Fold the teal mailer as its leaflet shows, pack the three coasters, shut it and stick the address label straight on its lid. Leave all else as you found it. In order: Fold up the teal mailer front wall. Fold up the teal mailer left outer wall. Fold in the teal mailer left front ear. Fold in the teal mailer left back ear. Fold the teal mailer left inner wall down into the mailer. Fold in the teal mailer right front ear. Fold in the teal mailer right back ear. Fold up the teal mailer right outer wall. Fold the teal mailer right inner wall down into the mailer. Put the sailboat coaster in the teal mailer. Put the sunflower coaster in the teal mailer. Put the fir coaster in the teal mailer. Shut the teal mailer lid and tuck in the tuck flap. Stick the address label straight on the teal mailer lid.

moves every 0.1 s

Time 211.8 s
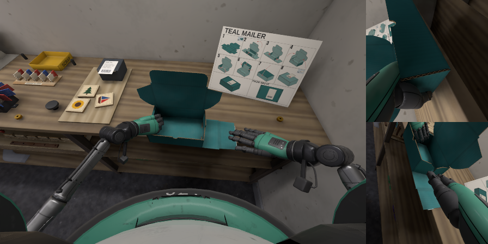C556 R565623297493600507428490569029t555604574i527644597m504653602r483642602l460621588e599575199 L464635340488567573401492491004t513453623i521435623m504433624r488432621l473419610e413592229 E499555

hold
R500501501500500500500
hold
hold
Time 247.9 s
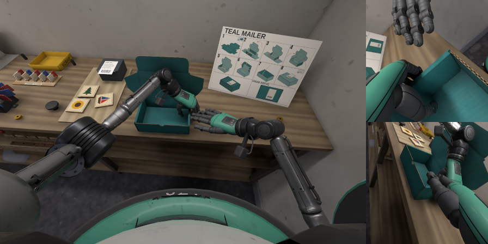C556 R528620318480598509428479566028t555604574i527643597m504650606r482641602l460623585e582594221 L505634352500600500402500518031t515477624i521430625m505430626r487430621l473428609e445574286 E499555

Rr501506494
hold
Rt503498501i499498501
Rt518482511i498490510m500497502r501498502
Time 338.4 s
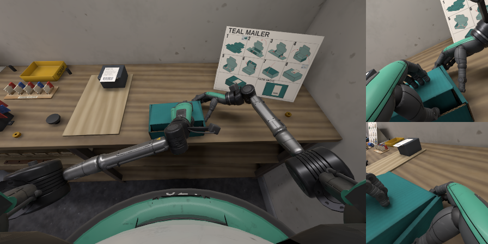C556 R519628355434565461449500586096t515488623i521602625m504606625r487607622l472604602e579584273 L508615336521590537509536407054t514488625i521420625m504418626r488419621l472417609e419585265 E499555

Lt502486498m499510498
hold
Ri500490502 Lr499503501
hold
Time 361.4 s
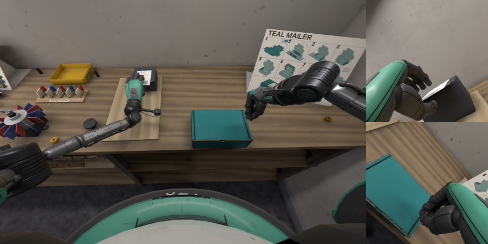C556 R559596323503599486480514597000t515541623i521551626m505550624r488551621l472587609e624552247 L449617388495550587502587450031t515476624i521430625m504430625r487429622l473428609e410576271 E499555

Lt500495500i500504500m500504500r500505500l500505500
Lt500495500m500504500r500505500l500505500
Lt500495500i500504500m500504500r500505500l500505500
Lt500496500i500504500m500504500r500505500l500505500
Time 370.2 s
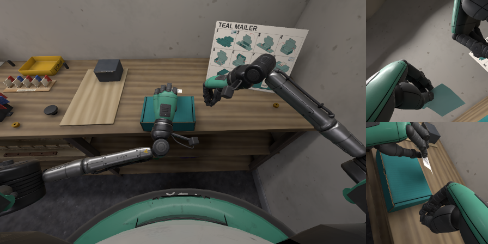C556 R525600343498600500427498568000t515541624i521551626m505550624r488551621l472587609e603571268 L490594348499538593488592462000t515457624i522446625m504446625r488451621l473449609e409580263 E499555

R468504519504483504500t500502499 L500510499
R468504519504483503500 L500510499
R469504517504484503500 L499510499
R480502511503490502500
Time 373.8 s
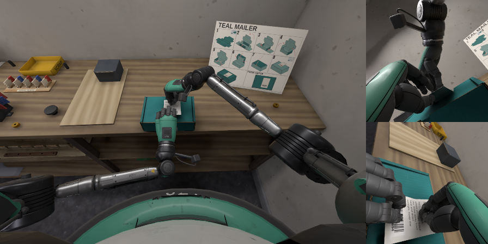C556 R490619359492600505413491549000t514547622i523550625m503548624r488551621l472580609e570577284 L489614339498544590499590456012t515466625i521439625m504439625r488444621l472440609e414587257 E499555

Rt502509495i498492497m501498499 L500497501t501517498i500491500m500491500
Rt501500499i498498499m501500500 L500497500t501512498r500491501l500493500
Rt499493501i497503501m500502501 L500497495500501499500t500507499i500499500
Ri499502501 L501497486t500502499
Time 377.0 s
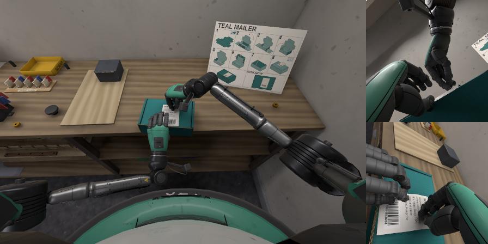C556 R491617352493599508415490551000t512551618i524546623m496570632r488551621l473576609e576580280 L482617335500533595499595467018t514465624i521433625m504432625r488433622l472430609e411587256 E499555

R500508496t503508497i499497499m508475491l500499500 L498499510t512542500
R504508499496497500500t501491505i499504502m508479493 L501495506
R507506500t500484508i499508504m507481494 L504494498502500500500
R507506499t500487506m506482494 L509497484501503500500t507528498
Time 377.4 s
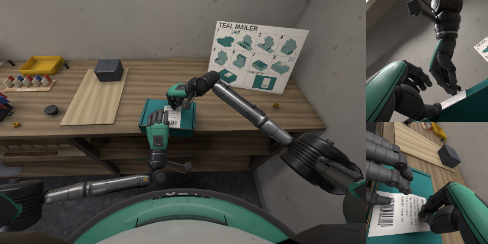C556 R493618351492599506414490550000t511549620i522546624m501560629r488551621l473576609e577579279 L483613333500532595499595468037t522485625i521433625m504432625r488433622l472430609e410586254 E499555

R505505499t501491503i501506502 L511500473501505500500t504521499e496499496
R502504506499498500500 L510503471501506500500t500516499
R501503514499497500500 L507508477500506500500t499513499
R500502519499496499500i500499500 L504522485t499509499
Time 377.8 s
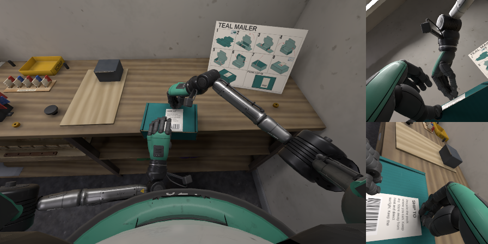C556 R493618355492600505412491547000t513541622i523551625m504549625r488551621l473576609e576579281 L486613324507530595497595470037t519485625i521433625m504432625r488433622l472430609e408585253 E499555

R500502520500495499500i499499500 L502533492t499508500
R501503520500495500500i499498500 L502529496t498512501
R501502519500496500500 Lt497512502
R501502512t501506498i499496498m500499499 Lt496488500
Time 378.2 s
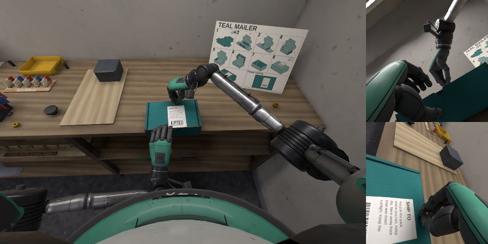C556 R493618362492600504409491541000t513541622i522550625m504549625r488551621l473576609e571575286 L486622322508531595497595469043t517491626i521433625m504432625r488433622l472430609e411588251 E499555

Rt503519493i498490496m501495498l500499500 Lt497483499
R501502500t505529486i497484492m501492496l500498500
Rt505528486 Lt499493499
R501501500l500498500 L501502499500499500500t500495499i500503500m500502500r500503500l500503500
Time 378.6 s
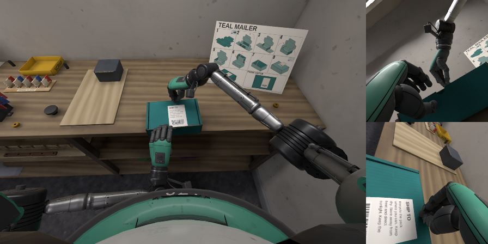C556 R493618362492600505409491541000t512547621i521548625m504550625r488551621l473574609e570575287 L486622322508531595497595469027t515475625i521433625m504432625r488433622l472430609e411587251 E499555

R500494500l500498500 L506508495500493500500t500494500i500505500m500504501r500505500l500505500
R500488500 L512515491500487500500i500505500r500505500l500505500
R497487496t507525487i498484492l500498500 L518517493500487500500t500495500i500504500m500505500r500504500l500504500
R496493492499499500500l500498500 L518515500500490501500t500497499m500502499
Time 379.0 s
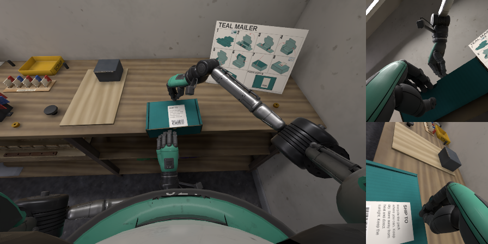C556 R492615361492600504409491541000t513548621i522548625m504550625r488551621l472572609e571574287 L491627319493531595502595469016t515469625i521438626m504438626r488439622l472436609e421593249 E499555

R496498493t505517492i499489495m501493497 L514510508t500493498i500505499m500503499
Rt503509496i499494497m500496498 L508506514500498500500t500499500i500501500m500501500
Rt501500499i499498499m500498499 L502502519t500496499i500503499m500501500
Rt500495501i498501501m500499500 L500501520499501500500t501493498i499504499m500502499
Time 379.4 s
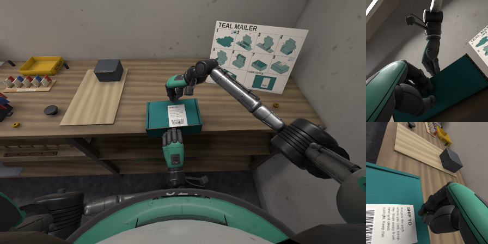C556 R492614360492600504409492541000t513546622i523549625m503551626r488551621l472571609e571574287 L494630325490531595502595469009t515464623i521442625m504439625r488439622l472436609e429595250 E499555

L499500519499502500500t500502500i500498500m499500500
L499500520500502500500t500504501
Ri500499500 L499500521500502500500
L499499520i500497501m500499501
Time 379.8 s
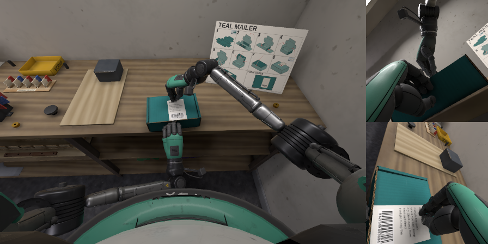C556 R492614360492600504409492541000t513543622i522550626m503550626r488551621l472571609e571574287 L493630334493531595501595469011t515466624i521440625m504440625r488439622l472436609e430594254 E499555

L499499513500501500500
hold
hold
hold
Rm500499499 L500500500i500501500
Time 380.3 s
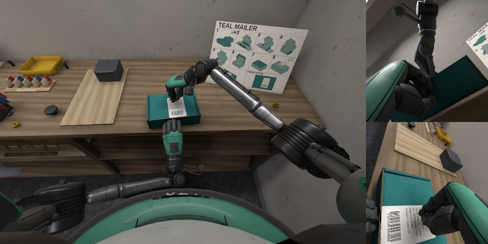C556 R492614360492600504409492541000t513543622i522549625m503550626r488551621l472571609e571574287 L493630336493531595501595469012t515467624i521439626m504439625r488439622l472436609e430594255 E499555

hold
R499500500
hold
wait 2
R500505500500499500500 L500500502
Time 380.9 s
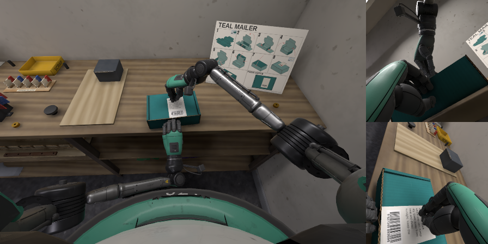C556 R491615360492600504409492540000t513543622i522549625m503550626r488551621l472571609e571574287 L493630336493531595501595469012t515467624i521440625m504439625r488439622l472436609e430594255 E499555

R499510499500498500500 L500500503
R499514498500497500500
R499512498501497501500
R501507493 L499500501
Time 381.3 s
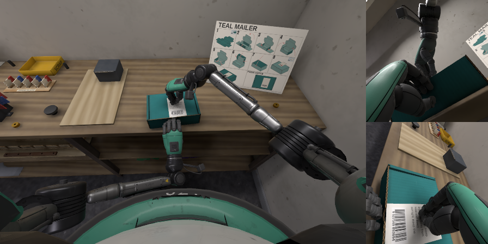C556 R491619360491600504408490537000t513543622i522549625m503549625r488551621l472571609e570575286 L493630337493531595501595469012t515467624i521440625m504440625r488439622l472436609e430594256 E499555

R502504487500499500500
R503504484
R503504484
R503504484 Li500499500
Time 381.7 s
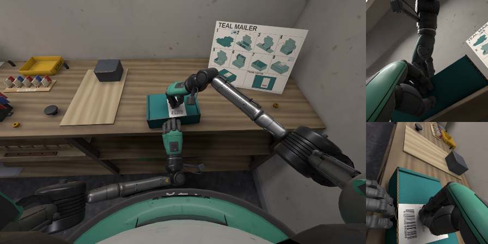C556 R492619354491600505407490536000t513543622i522549625m503550625r488551621l472571609e573577283 L493630337493531595501595469012t515467624i521440625m504440625r488439622l472436609e430593256 E499555

R503504483
R503504483
R503504483 Lm501499500
R503503484
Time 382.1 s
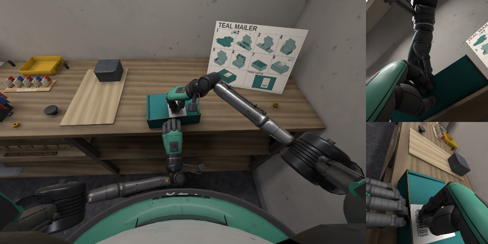C556 R493619348491600505407490536000t513543622i522549625m503550625r488551621l472571609e577579280 L493630337493531595501595469012t515467624i521440625m504440625r488439622l472436609e430593256 E499555

R503503485
R502503490
R501503495
Lm499499501
hold
R500502500
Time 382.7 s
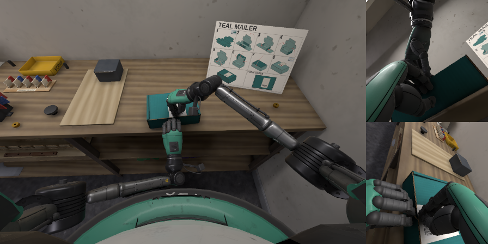C556 R493619344491600505407490536000t513543622i522549625m503550625r488551621l472571609e580580277 L493630337493531595501595469012t515467624i521440625m504440625r488439622l472436609e430593256 E499555

R500496504
R498491509
R494490518
R490494526
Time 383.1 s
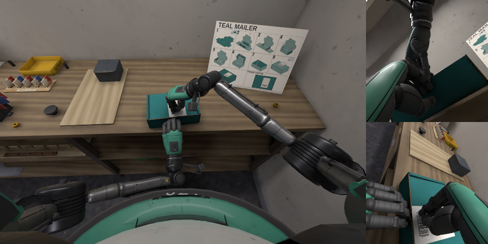C556 R492617348492600504407491536000t513543622i522549625m503550625r488551621l472571609e577579280 L493630337493531595501595469012t515467624i521439625m504439625r488439622l472436609e430593256 E499555

R486498534
R483499538
R486501532
R490503523
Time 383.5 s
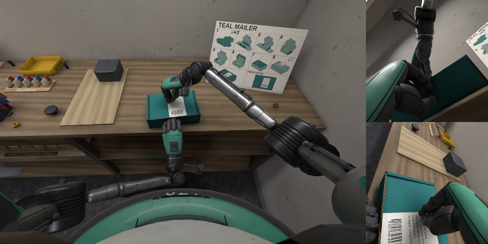C556 R486617361492600503407491536000t513543622i522549625m503550625r488551621l472571609e565574288 L493630337493531595501595469012t515467624i521439625m504439625r488439622l472436609e430593255 E499555

R496509513
R499513505
R502511492
R504509481t501500500
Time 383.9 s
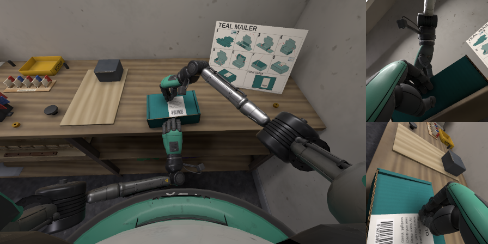C556 R485619365491600504407490536000t513543622i522549625m503550624r488551621l472571609e562573290 L493630337493531595501595469013t515467624i521439625m504439626r488439622l472436609e430593256 E499555

R505509474t502511496i499494498m501497499l500499500e520511488 Lm500501499
R505509472t504522489i498488494m501493497
R505508472498500499500t505527486i498484492m501492496l500498500
R505508470i496483492m501489496r500496500
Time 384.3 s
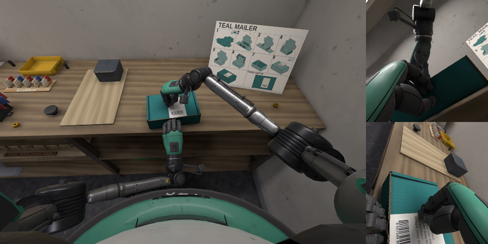C556 R486619356491599506408489537000t513550619i523550625m502552625r488551621l472570609e570577285 L493630336494531595501595469011t515467624i521441625m504441624r488440622l472436609e430594255 E499555

R505509467t505520489l500498500 Lm500498501
R505509468i499478490l500498500 Lm500497502r499498501
R504503476t508515492i499484492m506482491r500503500
R504496489i499487493l500498500 Lm500495503r499495502
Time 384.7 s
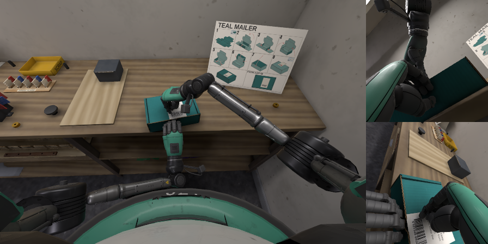C556 R488619347492599505408490537000t512555617i520545624m501552627r488547621l472567609e575579281 L493630336493530595501595470011t515467624i521440625m504442624r488441621l472436609e430594256 E499555

R507491513 Lm500496503r499496501
R510494525t505512494i500490494m502489494l500498500 Lm500497502r500499500
R516498534t503504499i500495496m502491495
R519499540t503496503i502500498m502493496
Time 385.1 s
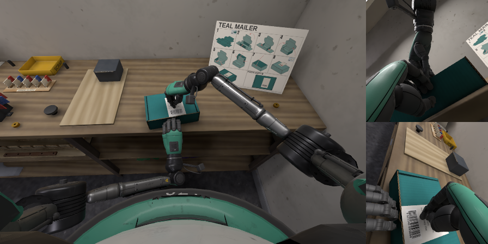C556 R492617355492600503407491537000t511555618i519543622m501554627r488551621l472565609e574576284 L493630337493531595501595469013t515467624i521439625m504438626r487438622l472436609e430593255 E499555

R516500536t502488506i504506502m502496498 Lm500499500
R511503526 Lm500500499r500501500
R505510515t499487505i502505503 Lm500502499
R501514507
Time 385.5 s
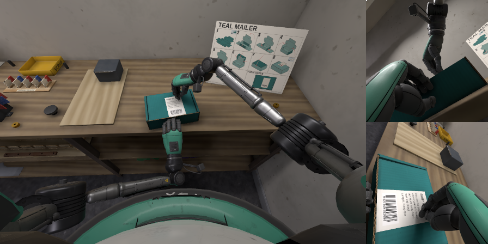C556 R497618366492600503407491537000t513555619i522546623m502554627r488551621l472565609e570572289 L493630337493531595501595469013t515467624i521439625m504438626r487439622l472436609e430593255 E499555

R500511493t498488504
R504510481t498489503i502504502
R505510474m501497499
R505510472t497489503i503504502
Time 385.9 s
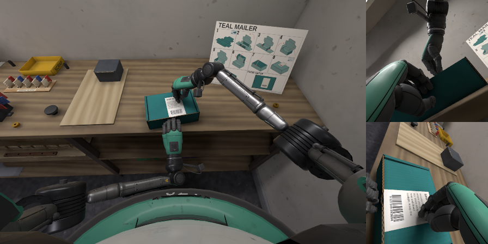C556 R497619362491599505407490537000t514553619i523546623m503553626r488551621l472565609e573575286 L493630337493531595501595469012t515467624i521439625m504439626r487439622l472436609e430593256 E499555

R505510471t497489503
R505509470i503504502
R505509470t496490503i502504502
R505508473
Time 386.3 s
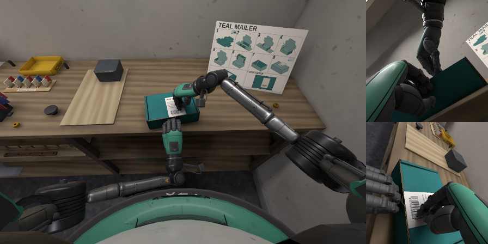C556 R499619352491599505407490537000t514549619i526549625m503550625r488551621l472565609e580578279 L493630337493531595501595469012t515467624i521439625m504439626r487439622l472436609e430593256 E499555

R503508481
hold
hold
hold
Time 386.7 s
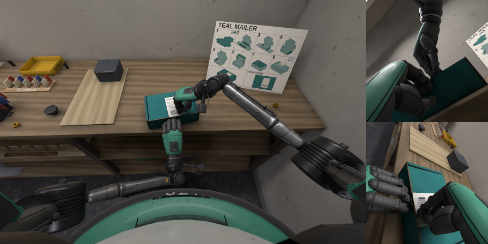C556 R500619348491599505407490537000t514548620i526550626m503550625r488551621l472565609e583579277 L493630337493531595501595469012t515467624i521439625m504439626r487439622l472436609e430593256 E499555

R501497497 L503498489t500504500i500496500m500496499r500496500l500496500
R502487498t496493502 L505494478i500497500l500497500e494501494
R509475501t496485504i501507502m499509502r499509502l500505501 L498488472t500508500i500492500m500492500r500492500l500492500e484499492
R519468504t496490502i500505501m500504500r500504500l500495500 L486482473500499500500t500512500i500488500m500488500r500490500l500489500
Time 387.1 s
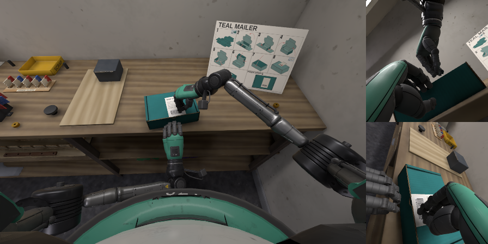C556 R501614347492600504407491537000t513544621i526552626m503552626r488553622l472566610e584577278 L494627330493531595501595469021t515471624i521435625m504435625r487434622l472432609e427593253 E499555

R533468507t497486502i499510501m500509500r500508500l500498500 L474478475t500516500i500484500m500485500r501489500l500485500
R543471509500501500500t500487500i498512499m501511499r500510499l501503499 L467473480500499500500t500501500i500499500m500499500r500499500l500499500
R550476512500507501500t501483501i499516500m501517500r500516500l500509500 L462471484496500500500t500502500i500499500m500499500r500497500l500499499
R551479515501513503500t502483501i499517499m501519500r500518500l501513500 L460471487492500499500t500505500i500496500m500495500r500493500l500495499
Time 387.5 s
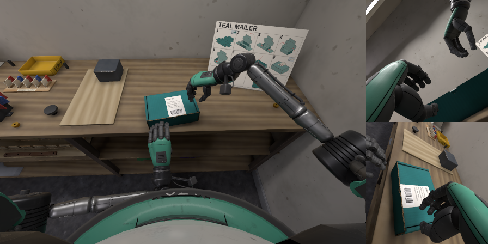C556 R517602351491600505409490540025t511526623i525566626m504566625r487566622l472569609e594572276 L481617321493534594501594466038t515480624i521426625m504427625r487427622l472424609e410588248 E499555

R552484518501516503500t502483500i500519499m500514500r500519500l500518500e528488485 L458471490490501499500t500513500i500487500m500487500r500487500l500487500
R548487519501515503500t502483500i498519499m500516500r500514501l500519499 L458472492489501499500t500517500i500484500m500483500r500483500l500487499
R531492513501510502500t502482501i497519500m500518500r500516500l500518497 L457472496489501499500t500518500i500483500m500483500r500483500l500488497
R512498505t502483501i497517500m500520500r500518500l500514495 L459475498490501499500t500515500i500484500m500483500r500485499l501490496e460453491
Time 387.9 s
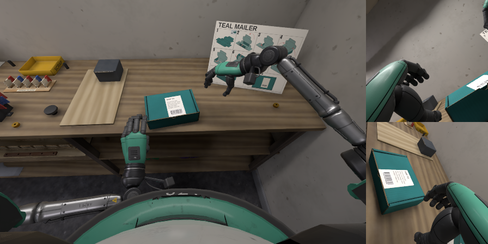C556 R535597358488599508419486557069t513504624i523590626m504587626r487587622l472592608e603568272 L464606317495548587502588452074t515498624i521408626m504408625r487408622l473410609e390573243 E499555

Rt501483499i499516498m500519499r500519499l501510496 L473484500494501500500t500515499i500489500m500485500r500488500l499486493
Rr500511499l500507496 L489494500i500493499r500492500
Ri500505499r500507499l499506497 L499499500500500500500i500496499r500494500
Rt501499500i499502500m500502500 Li500497499
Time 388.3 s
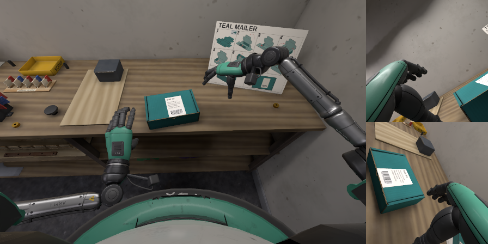C556 R536597358488599508419486557096t514488623i522605624m504605625r487605621l472602603e603568271 L457602317496553585502585447096t515512623i521396625m504394625r487395622l473399604e384564241 E499555

L501500500r500498500
Rt501500500
hold
hold
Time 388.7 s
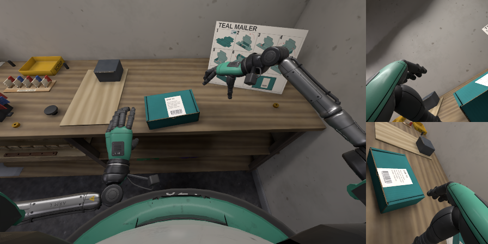C556 R536597358488599508419486557096t515488623i521604625m504606625r487607621l472604602e603568271 L457602317496553585502585447096t515512623i521394624m504394625r487393622l473399604e384565241 E499555

hold
hold
hold
hold
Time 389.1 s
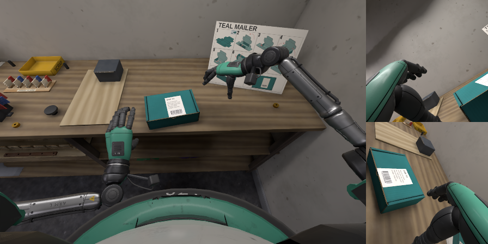C556 R536597358488599508419486557096t515488623i521604625m504606625r487607621l472604602e603568271 L457602317496553585502585447096t515512623i521394624m504394625r487393622l473399604e384565241 E499555

hold
hold
hold
hold
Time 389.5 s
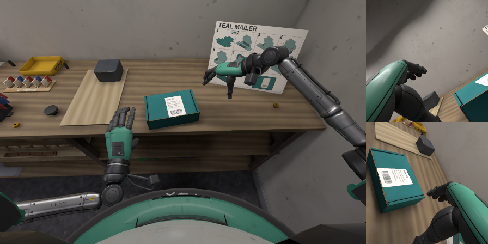C556 R536597358488599508419486557096t515488623i521604625m504606625r487607621l472604602e603568271 L457602317496553585502585447096t515512623i521394624m504394625r487393622l473399604e384565241 E499555

done
